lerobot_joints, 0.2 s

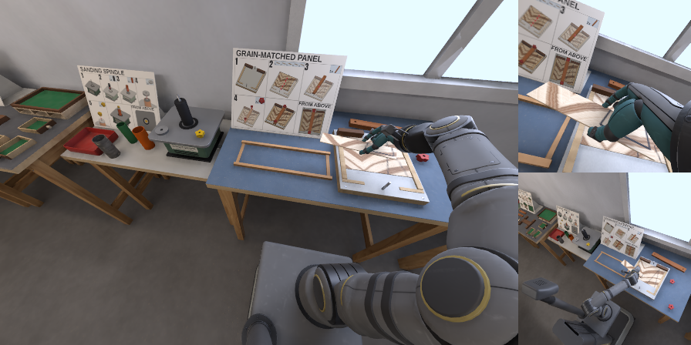R joints -12 -12 -36 114 30 43 -18, 453 -78 988, 13 42 -90, 97 -25 3, 26, tips 13 13 104, 13 66 105, 5 38 53. Torso joints 408. Base. Camera 12 172 1371, 59 11 -80, 18 -98 0
{"j1.pos": -12.5, "j2.pos": -12.4, "j3.pos": -35.8, "j4.pos": 114.1, "j5.pos": 29.8, "j6.pos": 43.1, "j7.pos": -17.9, "grip.pos": 33, "thumb_x.pos": 12.7, "thumb_y.pos": 12.7, "thumb_z.pos": 104.4, "index_x.pos": 12.9, "index_y.pos": 65.7, "index_z.pos": 105.1, "middle_x.pos": 5.2, "middle_y.pos": 37.8, "middle_z.pos": 53.0, "t1.pos": 407.5, "forward.pos": 0.0, "left.pos": 0.0, "turn_left.pos": 0.0}

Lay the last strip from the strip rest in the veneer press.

{"j1.pos": -12.0, "j2.pos": -4.5, "j3.pos": -51.3, "j4.pos": 110.9, "j5.pos": 44.5, "j6.pos": 55.2, "j7.pos": -44.4, "grip.pos": 14, "thumb_x.pos": 13.6, "thumb_y.pos": 30.0, "thumb_z.pos": 101.5, "index_x.pos": 14.3, "index_y.pos": 49.0, "index_z.pos": 102.3, "middle_x.pos": 5.2, "middle_y.pos": 37.3, "middle_z.pos": 53.3, "t1.pos": 407.5, "forward.pos": 0.0, "left.pos": 0.0, "turn_left.pos": 0.0}
